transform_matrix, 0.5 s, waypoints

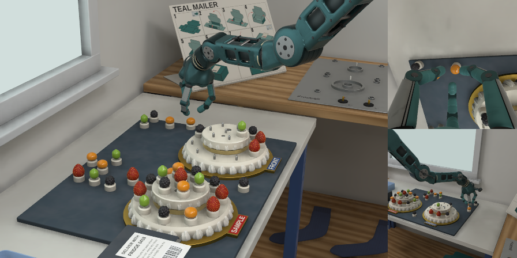R 662 -144 80, 23 -9 -97, -90 35 -24, 34, tips 0 -25 152, 22 13 152, -22 13 152. Base. Camera -253 1100 684, 54 -74 -40, -81 -59 1
matrix: -0.362 -0.904 0.225 0.662 -0.932 0.352 -0.085 -0.144 -0.002 -0.241 -0.971 0.080; gripper: 0.034; thumb: 0.000 -0.025 0.152; index: 0.022 0.013 0.152; middle: -0.022 0.013 0.152
base: 0.000 0.000 0.000

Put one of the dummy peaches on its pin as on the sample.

matrix: -0.362 -0.904 0.225 0.662 -0.932 0.352 -0.085 -0.143 -0.002 -0.241 -0.971 0.042; gripper: 0.035; thumb: 0.000 -0.026 0.152; index: 0.022 0.012 0.152
